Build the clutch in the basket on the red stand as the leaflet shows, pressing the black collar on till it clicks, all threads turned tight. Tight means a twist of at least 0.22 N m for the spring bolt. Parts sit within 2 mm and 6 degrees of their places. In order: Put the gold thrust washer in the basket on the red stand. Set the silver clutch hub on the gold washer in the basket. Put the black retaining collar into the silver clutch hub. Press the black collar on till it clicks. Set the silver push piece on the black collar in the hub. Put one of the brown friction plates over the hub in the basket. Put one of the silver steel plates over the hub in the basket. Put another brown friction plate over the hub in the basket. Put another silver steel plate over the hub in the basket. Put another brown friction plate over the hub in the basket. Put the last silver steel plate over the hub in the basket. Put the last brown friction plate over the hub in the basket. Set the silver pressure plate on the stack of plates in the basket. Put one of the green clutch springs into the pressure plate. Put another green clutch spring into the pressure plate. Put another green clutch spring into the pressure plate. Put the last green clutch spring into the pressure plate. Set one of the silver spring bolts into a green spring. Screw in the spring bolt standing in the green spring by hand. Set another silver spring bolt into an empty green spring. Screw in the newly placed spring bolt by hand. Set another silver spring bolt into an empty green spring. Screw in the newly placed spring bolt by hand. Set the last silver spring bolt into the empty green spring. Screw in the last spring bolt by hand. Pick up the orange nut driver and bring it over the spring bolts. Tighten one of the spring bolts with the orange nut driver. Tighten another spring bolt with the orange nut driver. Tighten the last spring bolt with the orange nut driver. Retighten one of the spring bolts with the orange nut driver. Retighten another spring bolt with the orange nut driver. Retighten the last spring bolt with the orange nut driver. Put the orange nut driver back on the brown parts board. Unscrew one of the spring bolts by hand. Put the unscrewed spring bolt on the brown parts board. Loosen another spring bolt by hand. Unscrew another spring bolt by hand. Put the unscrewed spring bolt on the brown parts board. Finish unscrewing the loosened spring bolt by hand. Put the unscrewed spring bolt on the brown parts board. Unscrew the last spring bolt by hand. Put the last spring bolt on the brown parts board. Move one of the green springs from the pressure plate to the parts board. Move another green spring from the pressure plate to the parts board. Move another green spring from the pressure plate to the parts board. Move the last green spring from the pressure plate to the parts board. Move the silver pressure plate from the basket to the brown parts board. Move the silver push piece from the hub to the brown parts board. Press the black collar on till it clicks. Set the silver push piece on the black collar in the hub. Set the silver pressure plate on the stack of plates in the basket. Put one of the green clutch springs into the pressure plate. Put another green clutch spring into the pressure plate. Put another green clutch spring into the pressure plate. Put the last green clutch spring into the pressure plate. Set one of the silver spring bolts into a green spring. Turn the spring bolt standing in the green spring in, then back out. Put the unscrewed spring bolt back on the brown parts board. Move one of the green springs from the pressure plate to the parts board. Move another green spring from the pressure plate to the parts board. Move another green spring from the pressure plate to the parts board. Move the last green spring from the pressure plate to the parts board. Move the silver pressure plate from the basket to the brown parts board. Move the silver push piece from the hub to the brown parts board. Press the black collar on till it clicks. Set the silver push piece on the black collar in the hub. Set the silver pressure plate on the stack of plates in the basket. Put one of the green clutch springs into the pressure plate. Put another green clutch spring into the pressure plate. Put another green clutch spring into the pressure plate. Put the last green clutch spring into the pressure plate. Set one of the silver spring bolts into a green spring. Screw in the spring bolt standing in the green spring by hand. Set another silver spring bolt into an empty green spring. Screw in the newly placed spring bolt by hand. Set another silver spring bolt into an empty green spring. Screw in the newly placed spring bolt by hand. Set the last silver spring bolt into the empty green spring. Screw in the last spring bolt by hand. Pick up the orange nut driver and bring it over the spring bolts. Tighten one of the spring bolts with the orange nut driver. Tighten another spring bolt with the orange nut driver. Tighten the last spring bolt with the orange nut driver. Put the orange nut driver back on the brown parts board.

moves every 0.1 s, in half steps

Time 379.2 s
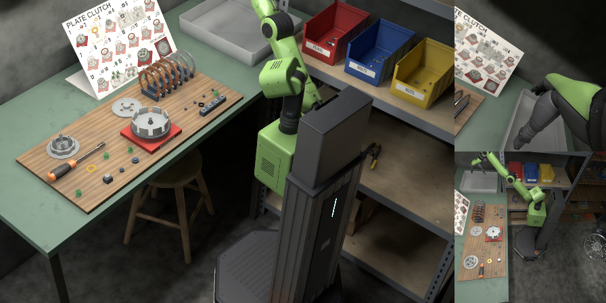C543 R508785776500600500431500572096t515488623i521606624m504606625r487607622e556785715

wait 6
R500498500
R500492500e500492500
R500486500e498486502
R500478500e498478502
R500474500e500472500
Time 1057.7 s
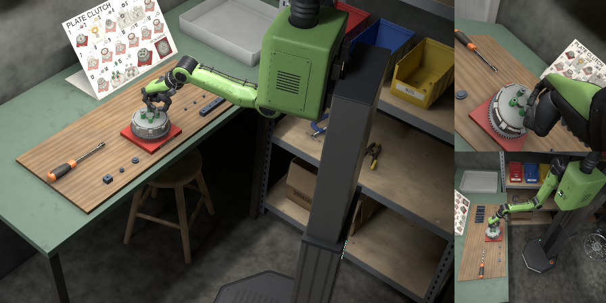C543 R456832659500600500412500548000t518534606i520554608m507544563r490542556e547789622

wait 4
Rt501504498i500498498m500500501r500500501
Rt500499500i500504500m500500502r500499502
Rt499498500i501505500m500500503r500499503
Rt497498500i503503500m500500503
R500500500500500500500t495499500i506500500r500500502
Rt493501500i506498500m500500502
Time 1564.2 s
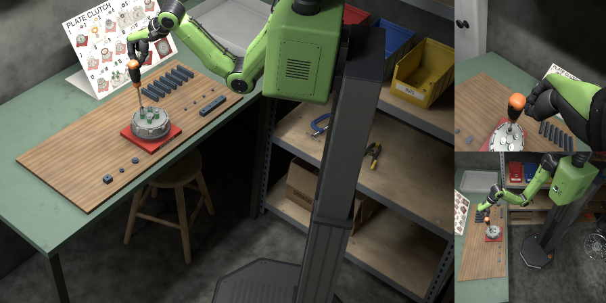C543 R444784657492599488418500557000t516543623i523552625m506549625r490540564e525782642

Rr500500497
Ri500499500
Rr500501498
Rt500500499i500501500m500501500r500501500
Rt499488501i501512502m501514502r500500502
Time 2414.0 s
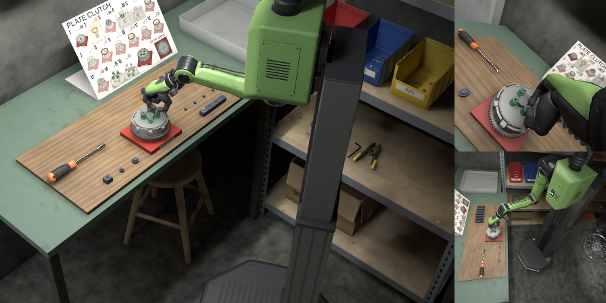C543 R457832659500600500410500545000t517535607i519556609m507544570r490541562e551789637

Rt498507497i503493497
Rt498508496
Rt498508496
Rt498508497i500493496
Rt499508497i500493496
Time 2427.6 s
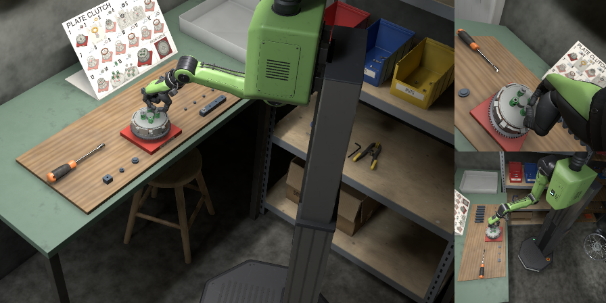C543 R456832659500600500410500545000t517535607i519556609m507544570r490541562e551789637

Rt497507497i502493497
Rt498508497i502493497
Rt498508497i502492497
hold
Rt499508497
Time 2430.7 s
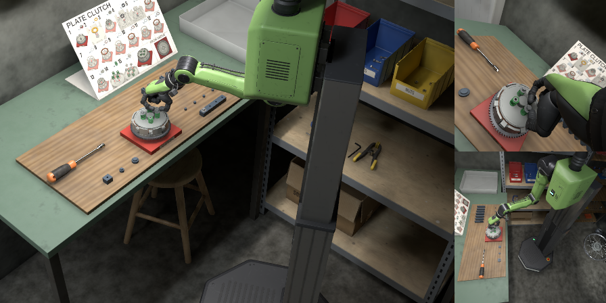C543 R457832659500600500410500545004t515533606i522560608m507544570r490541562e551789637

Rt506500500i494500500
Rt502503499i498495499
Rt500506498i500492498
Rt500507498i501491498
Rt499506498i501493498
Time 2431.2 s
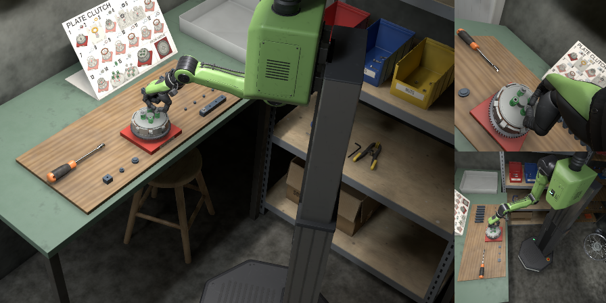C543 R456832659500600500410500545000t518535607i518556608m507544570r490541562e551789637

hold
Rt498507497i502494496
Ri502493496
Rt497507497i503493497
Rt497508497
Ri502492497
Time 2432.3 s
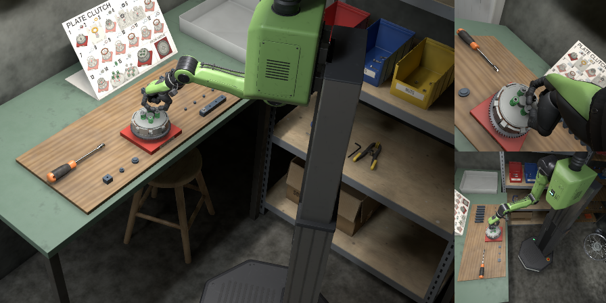C543 R457833659500600500410500545000t510537606i526554608m507544570r490541562e551789637

Rt502497500i499504500
Rt507497500i494504500
Rt509497500i491504500
Rt507499500i493501500
Rt504502499i497497499
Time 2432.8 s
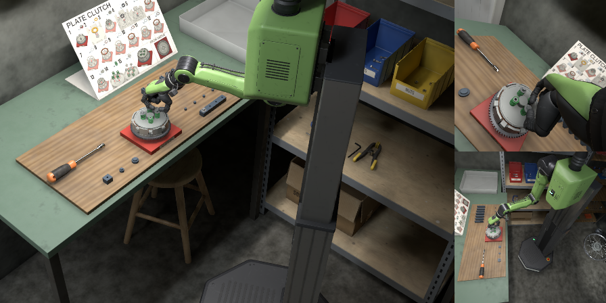C543 R457832659500600500410500545005t517532606i519560608m507544570r490541562e551789637

Rt502505499i500493499
Rt501507498i501491498
Rt499506499
hold
Rt498506498
Rt498507497i502493496
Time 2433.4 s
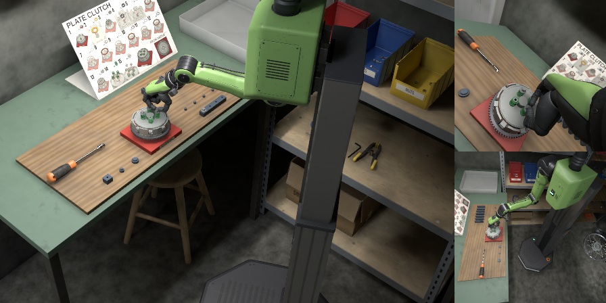C543 R456832659500600500410500545000t517535607i518556609m507544570r490541562e551789637

Rt498507497i503493497
Rt498508497
Rt498508497
Ri500492496
Rt499508497i500492496
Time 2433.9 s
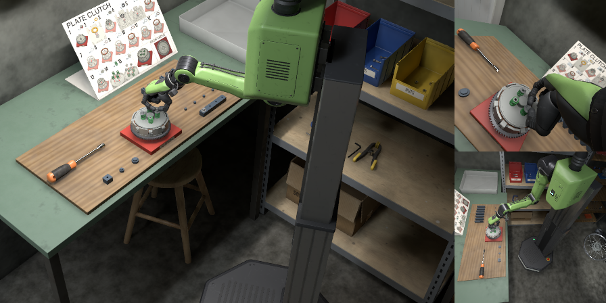C543 R457832659500600500410500545000t513536607i523555609m507544570r490541562e551789637

Rt497501499i503498499
Rt495498499i503502499
Ri503503499
Rt500497500i501504500
Rt505497500i496504500
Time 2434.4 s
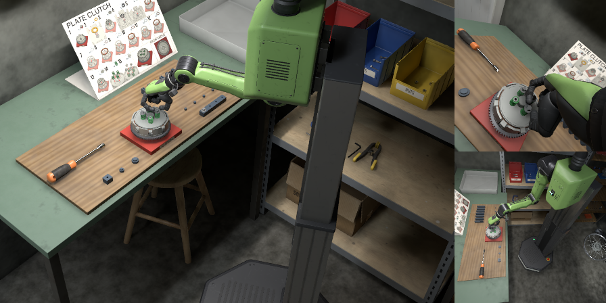C543 R457832659500600500410500545000t508535606i527556608m507544570r490541562e551789637

Rt509497500i492504500
Rt509498500i492503500
Rt505501500i495499500
Rt502504499i499495499
Rt501507498i501491498
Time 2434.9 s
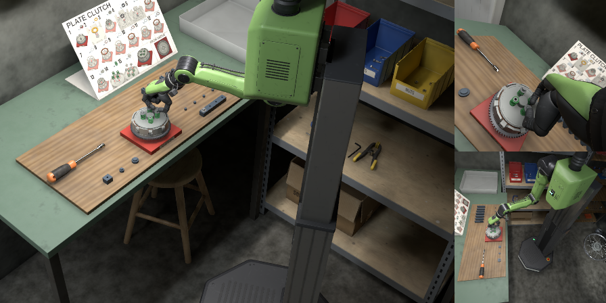C543 R457832659500600500410500545002t518534606i518558608m507544570r490541562e551789637

Rt499507498i501491498
hold
Ri501494497
Rt498507497i502494497
hold
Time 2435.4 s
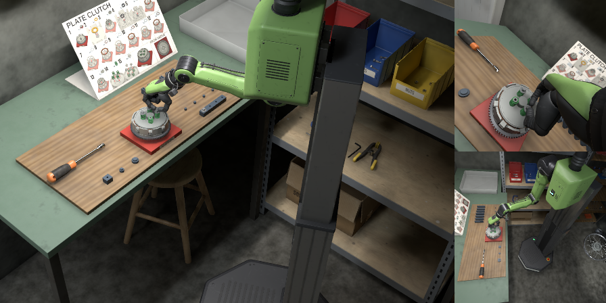C543 R456832659500600500410500545000t517535607i519556609m507544570r490541562e551789637

Rt497507497i503493497
Rt498508497
Rt498508497
Rt499508497i500492496
Rt501506498i500494497
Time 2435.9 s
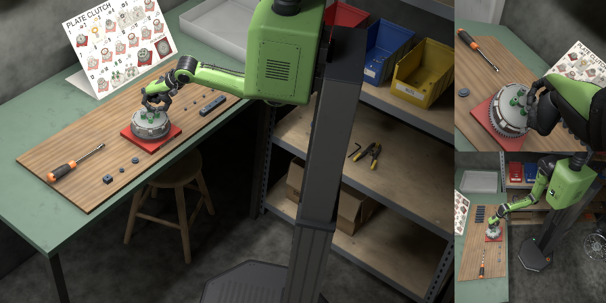C543 R457832659500600500410500545000t512537607i524554609m507544570r490541562e551789637

Rt499503498i500497498
Rt496499499i502501499
Rt495498499i503503499
Rt498497500i502504500
Rt503497500i498505500
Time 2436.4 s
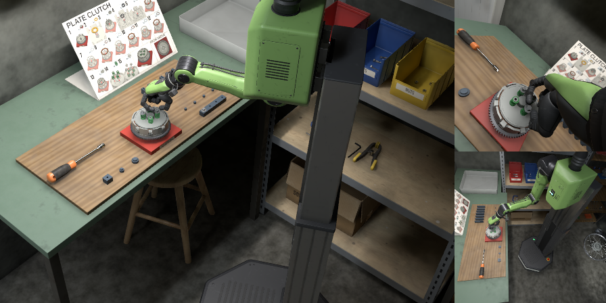C543 R457833659500600500410500545001t508535606i527557608m507544570r490541562e551789637

Rt508497500i494504500
Rt508498500i492503500
Rt499500500i501500500
Rt500499500i500501500m500500503r500499503
Rt502499500i498502500m500499504r500499504
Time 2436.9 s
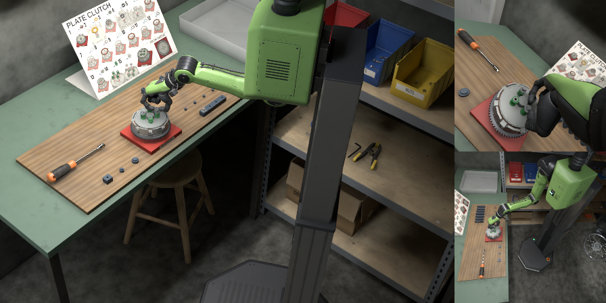C543 R457832659500600500410500545004t514533606i523560608m507544572r490541563e551789637

Rt504500500i496502500r500499504
Ri497500500
Ri498499500
hold
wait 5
Rt500504500i501495500
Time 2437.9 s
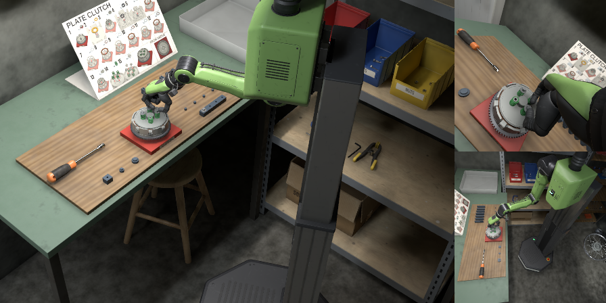C543 R457832659500600500410500545004t517533606i518561608m507543574r490540566e551789637

hold
Ri501495500
Rt500498500i500495500
Rt500499499i500499499
R500502500t501502498i501497498m500500499r500500498
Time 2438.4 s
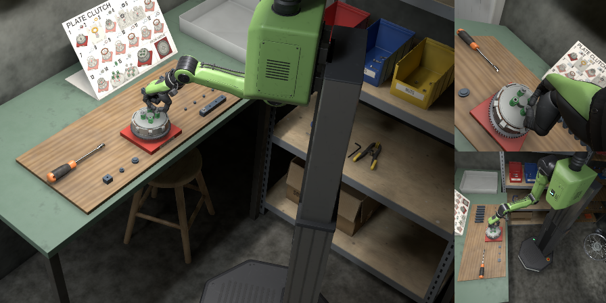C543 R456832659500600500410500545000t517534607i519555609m507543574r490540566e551789637

Rt501504498i501496497m500500497r500500497
hold
Rt500505498i500495497m500500497r500500497
Rm500500497r500500497
Rm500500497
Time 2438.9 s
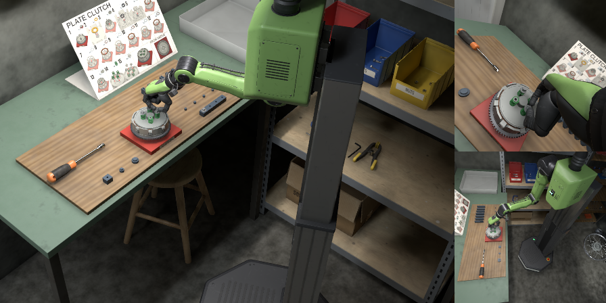C543 R456833659500600500410500544000t517535606i519556608m507543570r490540562e551789637

Rm500500497r500500497
hold
Rm500500497r500501497
hold
Rm500500497r500501498
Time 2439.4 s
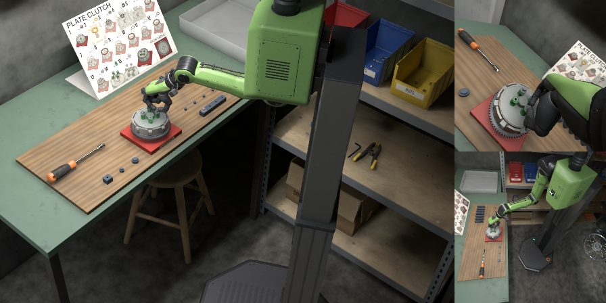C543 R457833659500600500410500545000t517535606i519556608m507543565r490541558e551789637

hold
hold
Rm500501499r500501499
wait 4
Rt501503499i501499499m500500501r500500501
Rt500498500i500504500m500500502r500499502
Ri500505500m500500503r500499503
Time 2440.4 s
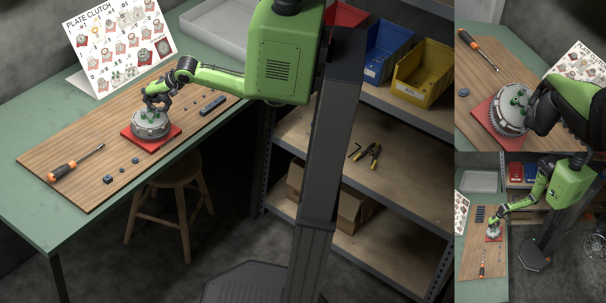C543 R457833659500600500410500545001t518535606i519556608m507544564r490542557e551789637

Rt500497500m500500503
Rt501498500i499502500r500500502
Rt501499500m500500502
Rt501500500i500499500r500500502
Rt500503499i500496499m500500502
Rt500506499i501492499
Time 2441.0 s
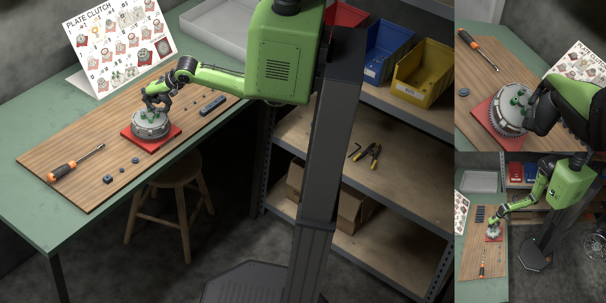C543 R457833659500600500410500545004t518533606i518559608m507544568r490541561e552789637

Rt500508498i501491498
Rt499506499i501493498r500500501
Rt499506498
Rm500500501
Rt498506497i502493497
Rt498507497i503493497
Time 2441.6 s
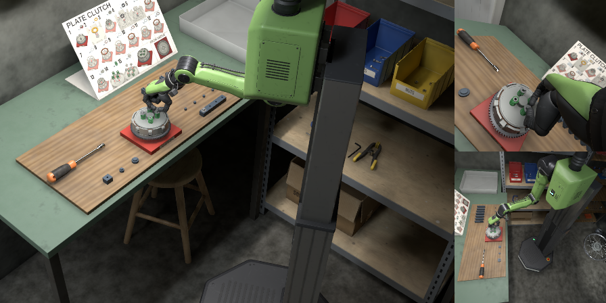C543 R457832659500600500410500545000t517535607i519556609m507544569r490541562e551789637

Rt497507497
Rt498508497i502492497
Rt498508497i500492496
hold
Rt497501499i502499499
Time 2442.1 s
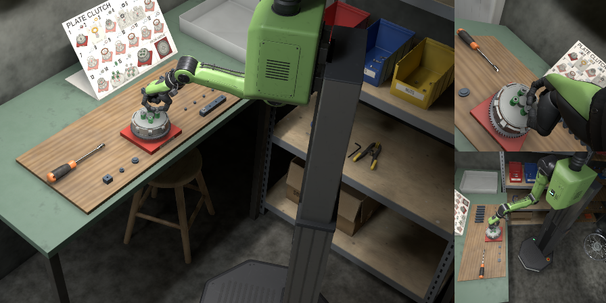C543 R457833659500600500410500545000t512537607i524554609m507544570r490541562e551789637

Rt495498499i503502499
Ri503503499
Rt500497500i501504500
Rt505497500i496504500
Rt509497500i492504500
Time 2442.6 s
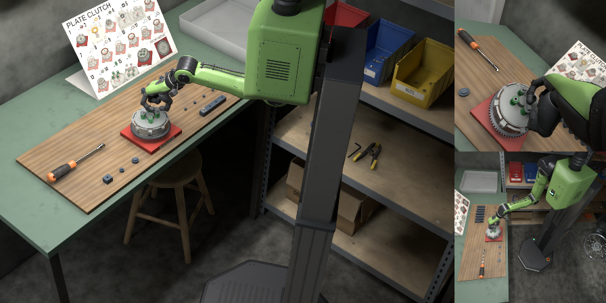C543 R457833659500600500410500545003t511533606i525558608m507544570r490541562e552789637

Rt509498500i492503500
Rt505501500i495499500
Rt502504499i499494499
Rt501507498i501491498
Rt499507498i501492498
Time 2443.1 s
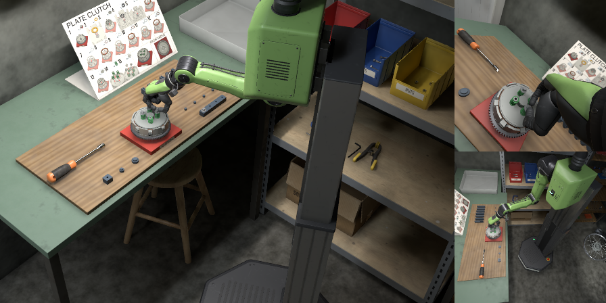C543 R457833659500600500410500545000t518535606i519556608m507544570r490541562e552789637

hold
Ri501494497
Rt498506497i502493497
Rt498507497
Rt498507497i503493497
Rt498508497
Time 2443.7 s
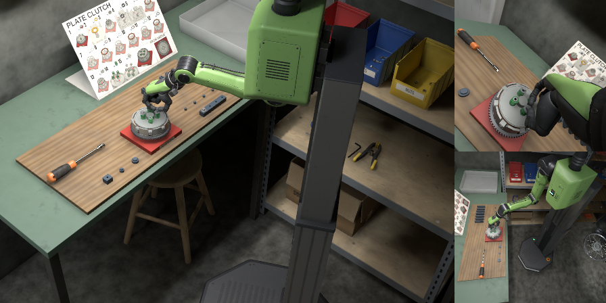C543 R457832659500600500410500545000t515535607i522555609m507544570r490541562e551789637

Rt498508497i501492496
Ri500492496
Rt497502499i502498499
Rt496499499i503501499
Rt495498499i503503499
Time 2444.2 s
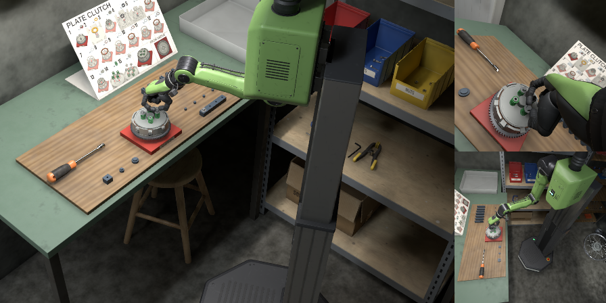C543 R457833659500600500410500545000t510537606i526554608m507544570r490541562e551789637

Rt498497500i502504500
Rt503497500i498504500
Rt508497500i493504500
Rt509498500i491503500
Rt507499500i494501500
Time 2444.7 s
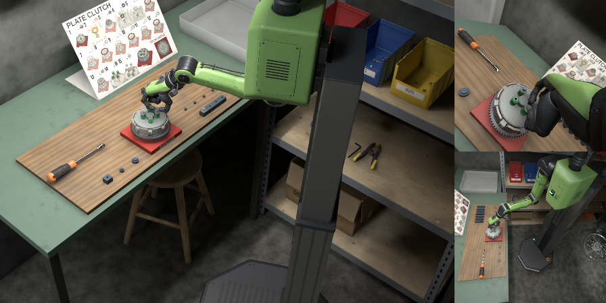C543 R457833659500600500410500545004t516533606i520560608m507544570r490541562e552789637

Rt504502499i498496499
Rt501506498i500492498
Rt500508498i501491498
Rt499506499
Rt498506498
Ri502494497
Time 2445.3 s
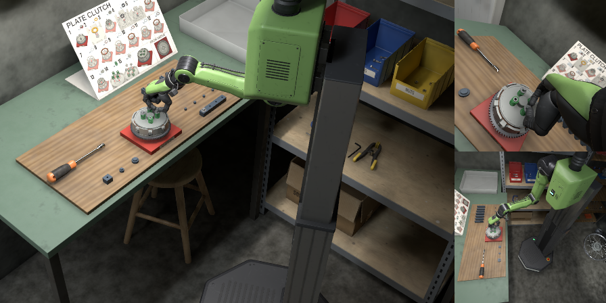C543 R457832659500600500410500545000t518535607i519556608m507544570r490541562e551789637

Rt498507497i502493497
Rt498507497i503493497
Rt498508497
Rt498508497i501492497
hold
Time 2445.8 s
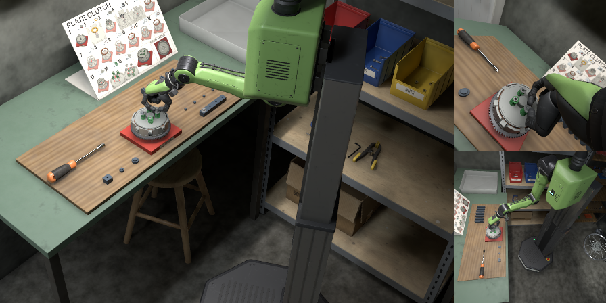C543 R457832659500600500410500545000t514536607i523555609m507544570r490541562e551789637

Rt500508497
Rt496501499i502500499
Rt495499499i504502499
Rt496498499i504503499
Rt501497500i500504500
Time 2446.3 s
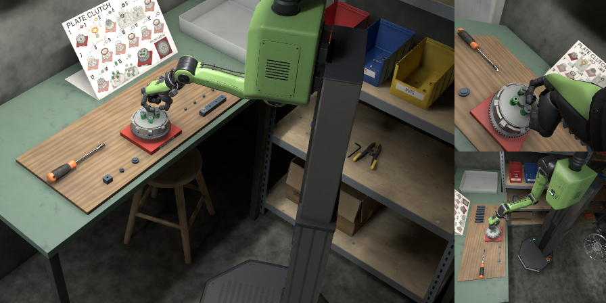C543 R457833659500600500410500545000t508536606i528556608m507544570r490541562e551789637

Rt506497500i495504500
Rt509497500i491504500
Rt508498500i493502500
Rt505501499i496498499
Rt502504499i500494499
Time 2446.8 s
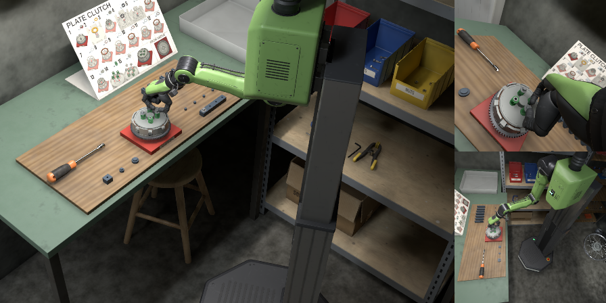C543 R457833659500600500410500545003t518534606i518559608m507544570r490541562e552789637

Rt501507498i501491498
Rt499506499i501492498
hold
Rt498506498
Rt498507497i502494497
Rt498507497i503493497
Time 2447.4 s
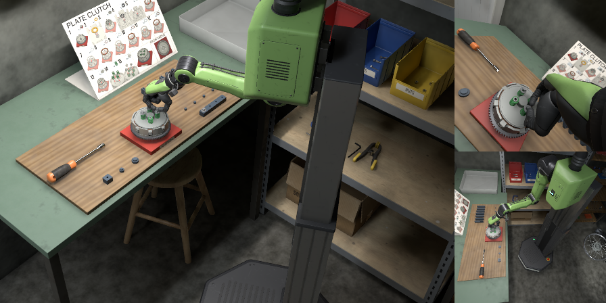C543 R457832659500600500410500545000t516535607i519556609m507544570r490541562e551789637

Rt498508497
Rt498508497
Ri500492496
Rt500508497
Rt497501499i502498499
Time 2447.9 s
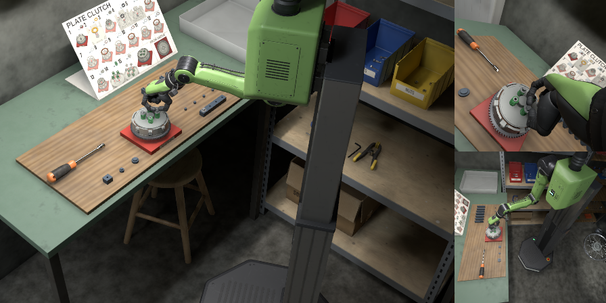C543 R457833659500600500410500545000t512537607i525554609m507544570r490541562e551789637

Rt496499499i503501499
Rt495498499i503503499
Rt499497500i502504500
Rt504497500i497505500
Rt509497500i493504500
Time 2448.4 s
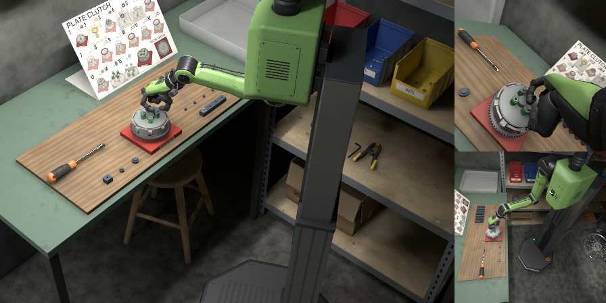C543 R457833659500600500410500545002t511534606i525558608m507544570r490541562e552789637

Rt509498500i491503500
Rt506500500i494500500
Rt502503499i498495499
Rt501506498i501492498
Rt500507498i501491498
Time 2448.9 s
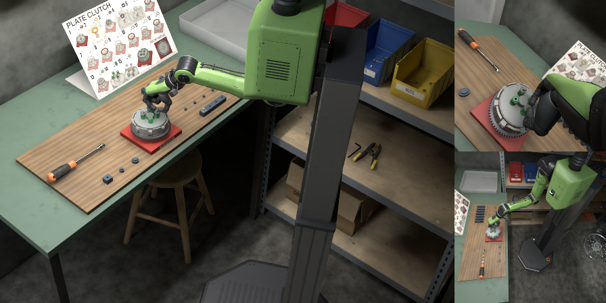C543 R457833659500600500410500545001t518535606i519556608m507544570r490541562e552789637

Rt499506498
hold
Rt498507497i502494497
hold
Rt497507497i503493497
Rt497508497
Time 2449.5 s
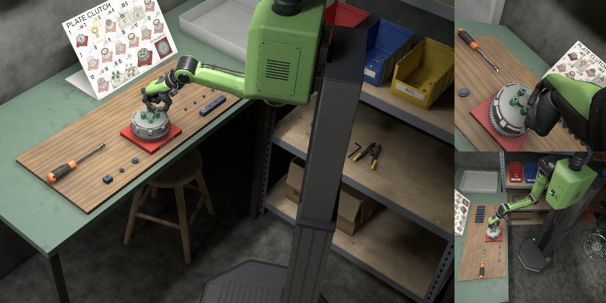C543 R457832659500600500410500545000t516535607i521556609m507544570r490541562e551789637

hold
Rt499508497i500492496
hold
Rt497500499i503500499
Rt496498499i503503499
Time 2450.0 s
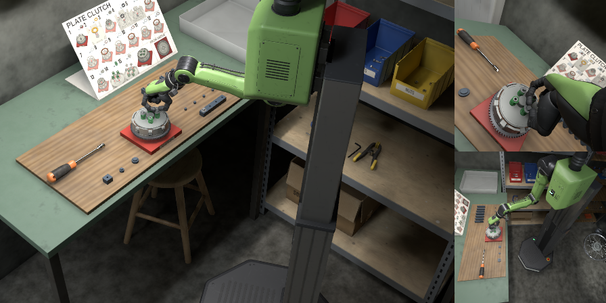C543 R457833659500600500410500545000t511537607i525553608m507544570r490541562e551789637

hold
Rt502497500i499505500
Rt507497500i494504500
Rt509497500i491504500
Rt507498500i493501500
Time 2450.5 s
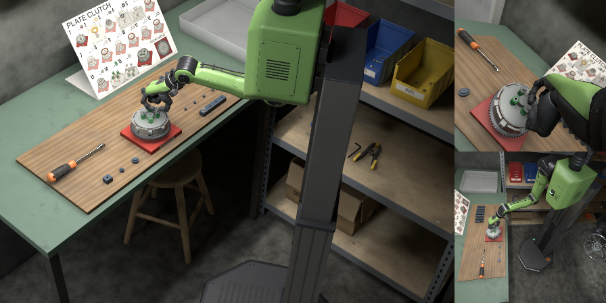C543 R457833659500600500410500545004t515533606i522560608m507544570r490541562e552789637

Rt504501500i497497500
Rt501505499i500493499
Rt500508498i501491498
Rt499506498i501493498
Rt499506498
hold
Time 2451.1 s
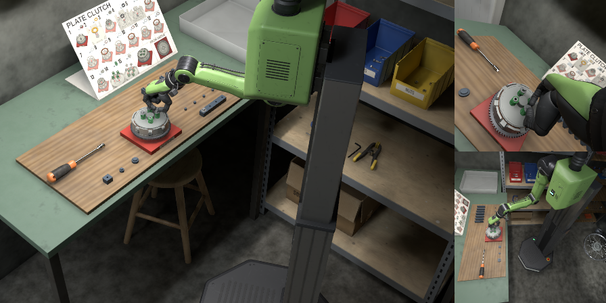C543 R457832659500600500410500545000t518535607i519556608m507544570r490541562e551789637

Rt498507497i502493497
Rt498507497i503493497
Rt497508497
Ri502492497
Rt498508497i500492496
